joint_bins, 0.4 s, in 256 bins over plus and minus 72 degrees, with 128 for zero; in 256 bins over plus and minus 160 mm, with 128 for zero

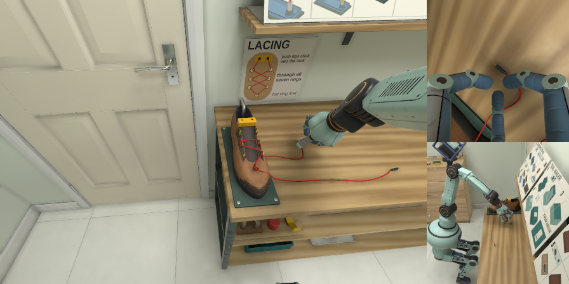R joints 21 0 112 29 31 139, 502 -135 870, 48 0 -88, -88 0 -48, 17, tips 0 -17 132, 14 8 133, -14 8 133. Torso joints 60. Base. Head -5 46. Camera 91 203 1305, 70 -6 -72, -8 -100 0

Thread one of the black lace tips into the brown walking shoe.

126 136 128 133 120 123 31 128 128 128 128 128 128 128 128 128 128 128 128 128 128 128
